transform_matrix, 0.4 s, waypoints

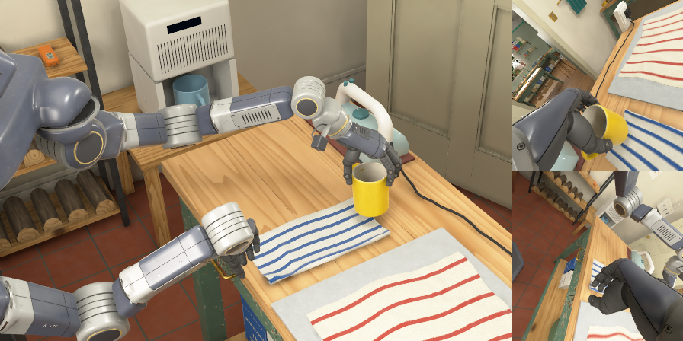R 406 169 141, 16 10 -98, -48 87 1, 15, tips 15 32 125, 21 62 125, 4 62 125, -12 62 121, -28 65 109. L 594 499 124, 6 5 -100, -99 -14 -7, 69, tips 15 -4 125, 22 -86 126, 4 -90 125, -13 -88 121, -28 -86 109. Camera 813 -798 1192, -27 74 -62, 95 29 -7
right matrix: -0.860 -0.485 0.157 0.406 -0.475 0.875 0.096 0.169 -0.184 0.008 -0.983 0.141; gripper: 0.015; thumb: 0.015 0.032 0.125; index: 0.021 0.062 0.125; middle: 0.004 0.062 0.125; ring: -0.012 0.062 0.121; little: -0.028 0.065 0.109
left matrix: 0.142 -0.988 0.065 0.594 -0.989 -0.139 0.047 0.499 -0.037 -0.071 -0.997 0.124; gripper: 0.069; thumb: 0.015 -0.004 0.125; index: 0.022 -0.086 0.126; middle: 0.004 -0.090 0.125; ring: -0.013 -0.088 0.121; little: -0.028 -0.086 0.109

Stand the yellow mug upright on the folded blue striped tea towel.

right matrix: -0.860 -0.484 0.158 0.407 -0.475 0.875 0.096 0.169 -0.185 0.008 -0.983 0.141
left matrix: 0.139 -0.990 -0.001 0.522 -0.986 -0.138 0.089 0.435 -0.088 -0.012 -0.996 0.124; gripper: 0.054; thumb: 0.014 -0.033 0.122; index: 0.021 -0.073 0.125; middle: 0.004 -0.080 0.124; ring: -0.012 -0.082 0.121
